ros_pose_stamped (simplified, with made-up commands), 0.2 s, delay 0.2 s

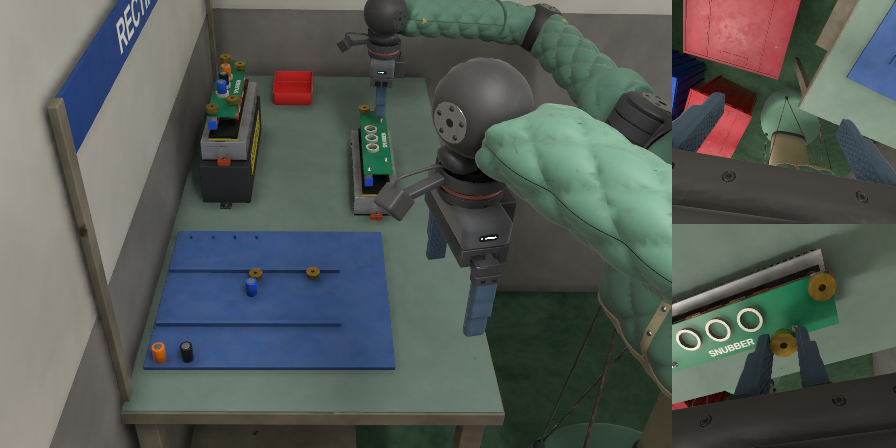R 463 -595 141, 0 1 -100, -29 -96 -1, 23. L 606 208 368, 0 0 -100, 0 -100 0, 110. Base. Camera 853 728 876, -17 -77 -61, -98 21 2
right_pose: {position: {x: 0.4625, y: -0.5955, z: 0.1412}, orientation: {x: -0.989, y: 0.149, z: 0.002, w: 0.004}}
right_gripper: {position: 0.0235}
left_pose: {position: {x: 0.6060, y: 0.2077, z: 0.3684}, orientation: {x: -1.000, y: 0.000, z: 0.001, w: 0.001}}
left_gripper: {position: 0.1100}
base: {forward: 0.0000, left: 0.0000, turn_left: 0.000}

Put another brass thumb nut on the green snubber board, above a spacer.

right_pose: {position: {x: 0.4568, y: -0.6064, z: 0.1308}, orientation: {x: -0.995, y: 0.095, z: 0.005, w: 0.001}}
right_gripper: {position: 0.0003}
left_pose: {position: {x: 0.6065, y: 0.2081, z: 0.3681}, orientation: {x: -1.000, y: 0.000, z: 0.001, w: 0.000}}
